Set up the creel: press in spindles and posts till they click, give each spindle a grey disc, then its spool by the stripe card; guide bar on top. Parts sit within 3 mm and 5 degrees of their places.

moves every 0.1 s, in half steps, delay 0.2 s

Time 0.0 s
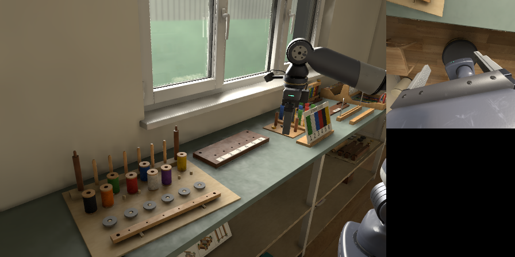C522 R573583460500600500541500591110e651545433

hold
R501496501
R501486501e500488500
R500476500e500474500
R500464500e500462500
R501454501e500458500
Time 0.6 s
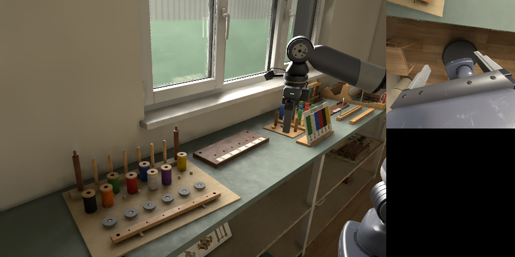C522 R573580460500600500541500591110e651542433

R501446501e499456501
R503452500e500458500
R500454500e500458500
R500456500e500458500
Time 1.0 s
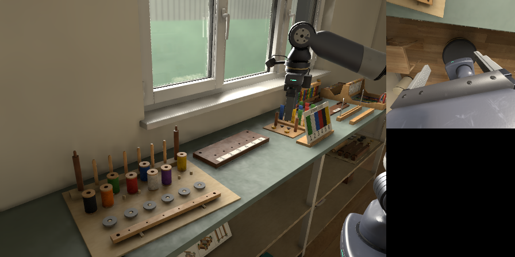C522 R574569460500600500541500591110e651533433

R501458501e500458500
R501458501e500458500
R501458501e500458500
R500460500e500460500
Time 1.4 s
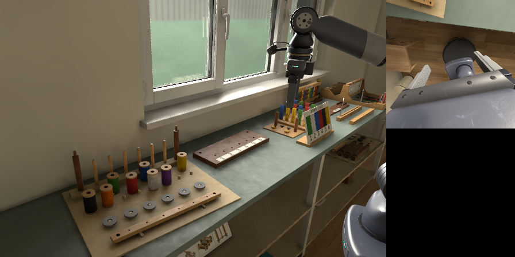C522 R574560460500600500541500591110e650524433

R500460500e500460500
R501460501e500460500
R501460501e500460500
R501462501e501460499
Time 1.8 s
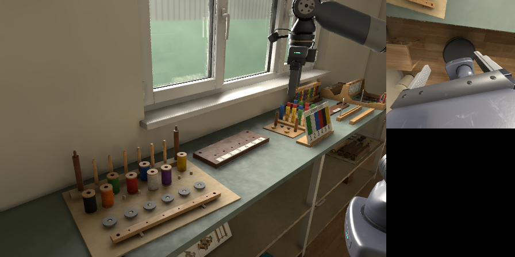C522 R573551460500600500541500591110e650515433

R500462500e501460499
R501462501e501460499
R501470501e504460499
R501482501e504470499
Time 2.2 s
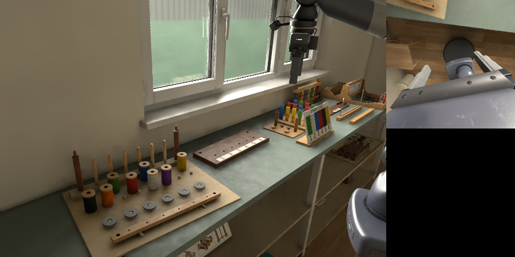C522 R573543460500600500541500591110e650506433

hold
hold
hold
hold
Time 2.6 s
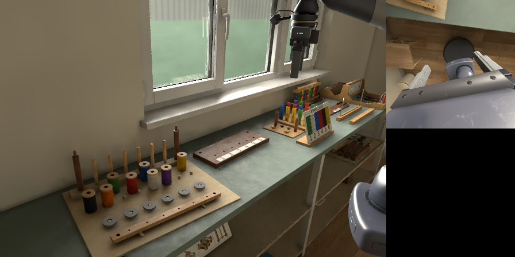C522 R573541460500600500541500591110e651502433

hold
B501501500
B505505500
R500498500 B513513500
B521522500
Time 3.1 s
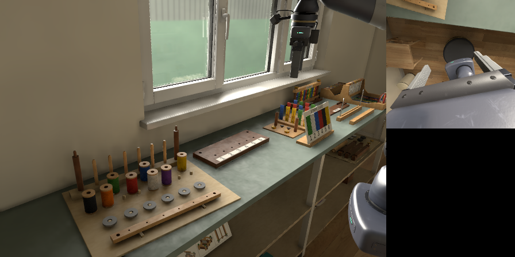C522 R573540460500600500541500591110e650502433

B528529501
B534535501
B539539500
B543543500
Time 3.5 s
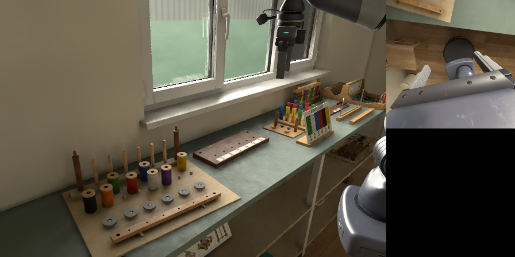C522 R557540453500600500541500591110e634502427

B546546501
B546546501
B545546501
B542543501
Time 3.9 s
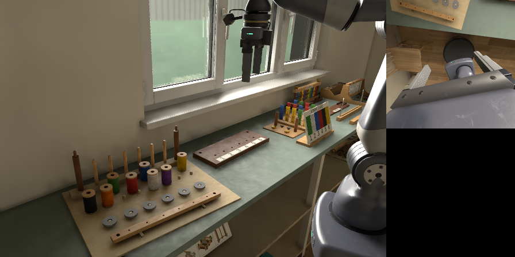C522 R531540443500600500541500591110e608502417

B538539500
B534535500
B528528500
B520521501
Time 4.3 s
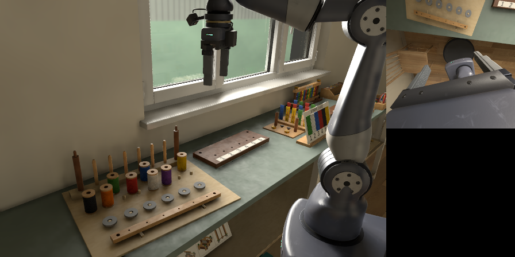C522 R508540434500600500541500591110e586502408

B512512500
hold
hold
hold
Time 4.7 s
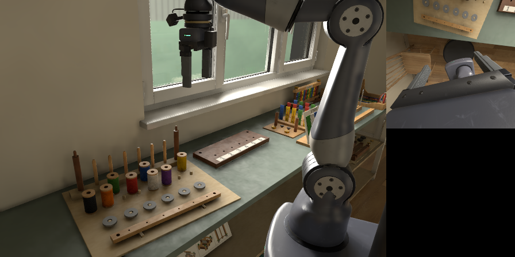C522 R500540431500600500541500591110e578502405

hold
hold
hold
R500498503
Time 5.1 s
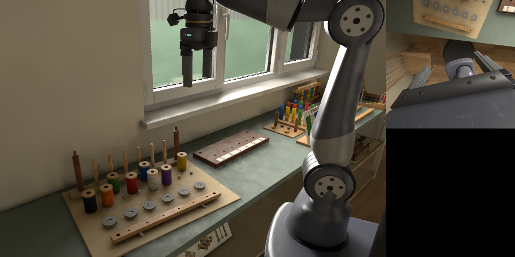C522 R500540431500600500541500591110e578502405

R501496513501502501500
R499498525500504503500
R494518544503508506500
R488542560504512507500
R484560573505514509500
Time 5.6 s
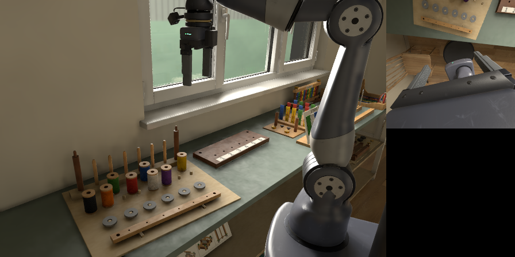C522 R500540435499600500543501590110e577502406

R479570580507518513500
R476572580508520514500
R473572580511522514460
R471572580514524515460
